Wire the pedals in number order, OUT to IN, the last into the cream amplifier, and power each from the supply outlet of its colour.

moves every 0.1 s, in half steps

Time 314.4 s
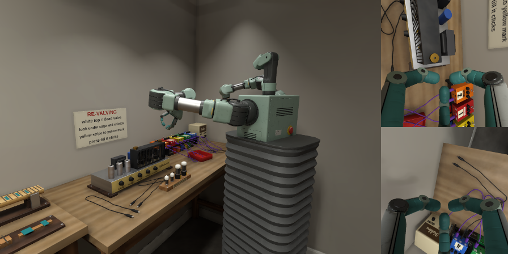C510 R581550672523592532428538442016t500484633i513508632m486508632e631481625 L462553557442582502418442504019t500518632i516491632m485491632e464507494

R516502471484500495500
R512500476486500495500
R508500481490498497500
R506500485493500498500
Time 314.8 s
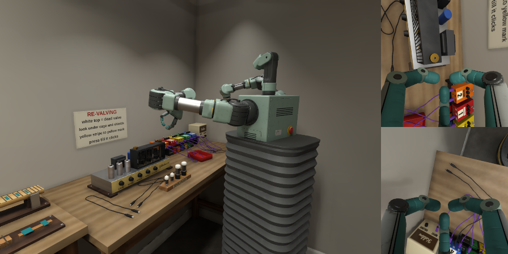C510 R583550668525594524429535439016t500484633i513508632m486508632e632480625 L463553557442582502418442504019t500518632i516491632m485491632e464507494

hold
R504498495497500500500
hold
hold
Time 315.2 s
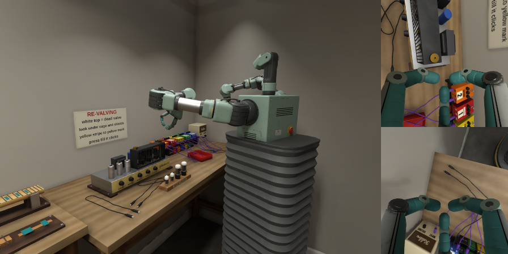C510 R583550667526594522429534438016t500484633i513508632m486508632e632480625 L462553557442582502418442504019t500518632i516491632m485491632e464507494

hold
R505508496t500498499i502501500m499501500e499518508
R509524496e506532515
R518548494t500498500e519554526
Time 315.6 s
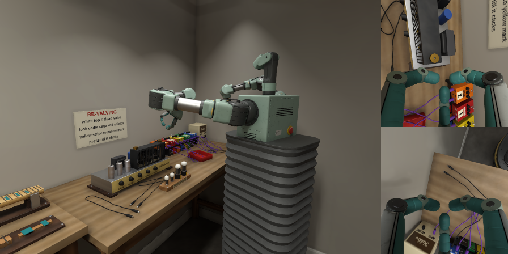C510 R584553667526594522429534438019t500482632i515508632m485509632e633482626 L462553557442582502418442504019t500518632i516491632m485491632e464507494

R525570494e526570531
R534596495e531578532
R540614493e532580529
R542624493
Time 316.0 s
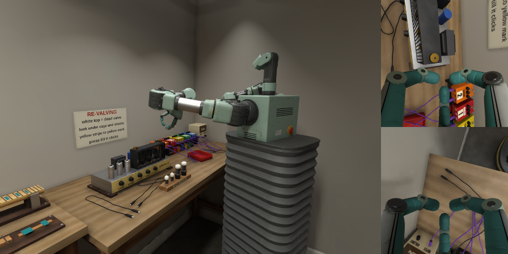C510 R589569666526594522429534438020t500482633i515509632m485509632e638493630 L463553558442582502418442504019t500518632i516491632m485491632e464507494

R543628490
R540626490
R536618491
R530602493
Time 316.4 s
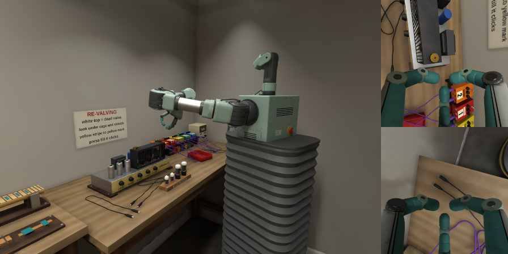C510 R595589665526594522429534438020t500482633i515509632m485509632e643505634 L463553557442582502418442504019t500518632i516491632m485491632e464507494

R522582493
R514558495
R506536495
R503518498
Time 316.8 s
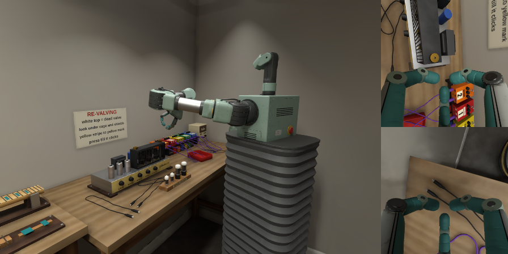C510 R597599665526594522429534438020t500482633i515509632m485509632e644512635 L463553558442582502418442504019t500518632i516491632m485491632e464507494

hold
hold
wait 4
R500496497 L501498494
hold
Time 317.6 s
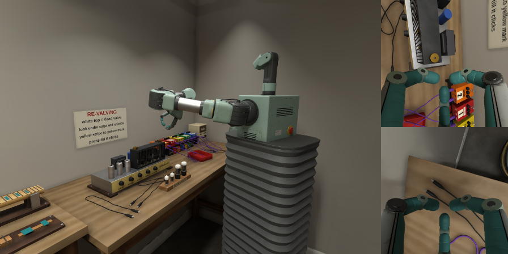C510 R597600665526594522429534438020t500482633i515509632m485509632e644513635 L463553557442582502418442504019t500518632i516491632m485491632e464507494

hold
R499498496
hold
R500498497
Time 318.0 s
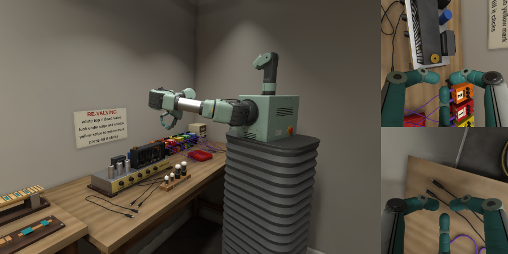C510 R597600664526594522429534438020t500482633i515509632m485509632e643513635 L462553557442582502418442504019t500518632i516491632m485491632e464507493

hold
R506504501
R515514506
R528532514
R541552522503502500500
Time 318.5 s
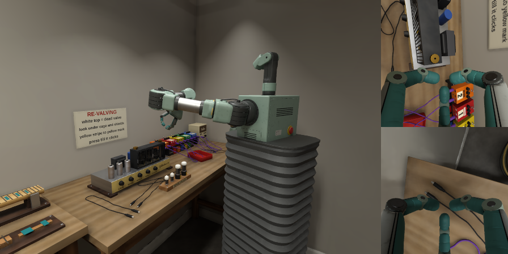C510 R600603666526594522429534438020t500482633i515509632m485509632e644515635 L462553557442582502418442504019t500518632i516491632m485491632e464507493

R545566524
R540568520500502500500
R527560512500502500500
R514548505
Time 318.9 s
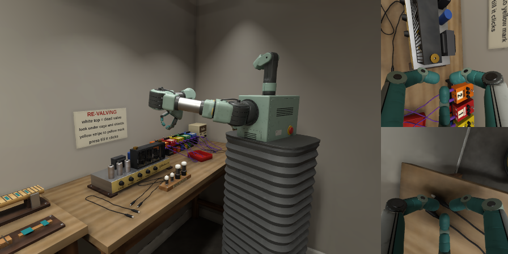C510 R605614669526594522428534439020t500482633i515509632m485509632e647522635 L463553557442582502418442504019t500518632i516491632m485491632e464507493

R504536499
R502522499
R500512497t500501500i499500500m501499500
R499508498t500504499i496498498m504498498
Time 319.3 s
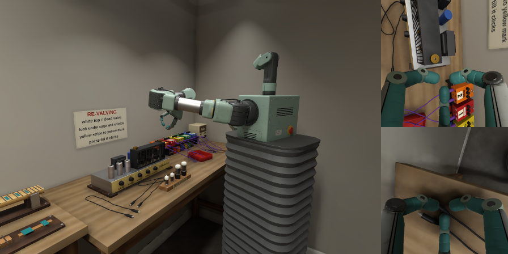C510 R606617670526594523428535440019t500482632i515508632m485508632e647525635 L462553557442582502418442504019t500518632i516491632m485491632e464507493

R498508501t500506498i493496496m507496496
R497506502t500507497i492495494m508495494 L501498502
R497506502t500504499i495497497m505497497
Rt500503500i497498498m505497496
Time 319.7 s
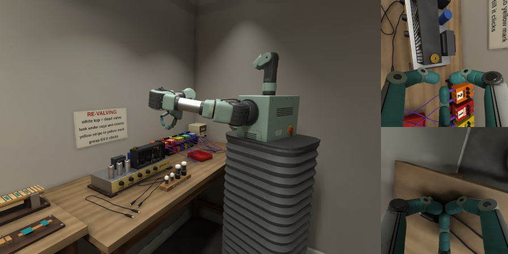C510 R605618671526594523428535440008t500487628i510505629m489506630e646525635 L462553557442582502418442504019t500518632i516491632m485491632e464508494

Ri496499499m505497497
Rt500502501
Rt500502502i495499498m505497497
hold
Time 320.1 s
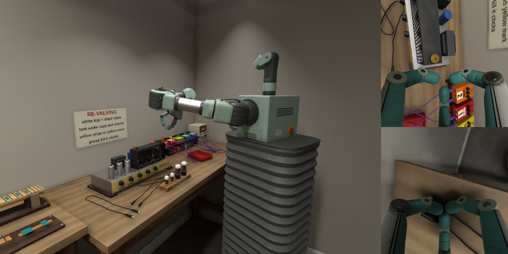C510 R605618671526594523428535440006t500489627i510505630m490506630e646525635 L462553557442582502418442504019t500518632i516491632m485491632e464508493

hold
Rt500501502i494498497m506497496
Rt500502501i492497495m508496495
R502498496t500505500i489495493m511494492
